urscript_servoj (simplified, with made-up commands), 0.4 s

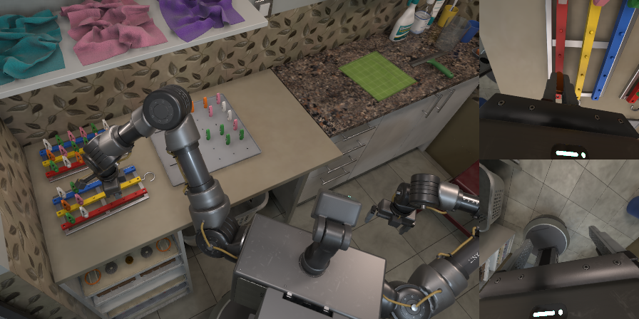R joints 113 40 -95 138 -84 19 -172, 387 -244 882, 0 0 -100, 0 -100 0, 110. L joints 151 26 84 118 38 33 -123, 132 653 933, 1 -1 -100, 76 65 0, 11. Torso joints 573. Base. Camera -297 114 1977, 56 16 -81, 34 -94 6
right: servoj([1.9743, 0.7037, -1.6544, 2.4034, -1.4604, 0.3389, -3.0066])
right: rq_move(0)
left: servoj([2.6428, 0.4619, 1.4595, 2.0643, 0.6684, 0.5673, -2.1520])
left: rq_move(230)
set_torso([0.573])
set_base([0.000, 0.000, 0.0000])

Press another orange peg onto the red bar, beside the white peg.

right: servoj([1.9737, 0.7034, -1.6550, 2.4027, -1.4608, 0.3378, -3.0073])
left: servoj([2.7029, 0.6128, 1.3295, 1.9049, 0.7072, 0.6078, -2.0260])
left: rq_move(255)
set_base([0.000, 0.000, 0.0004])
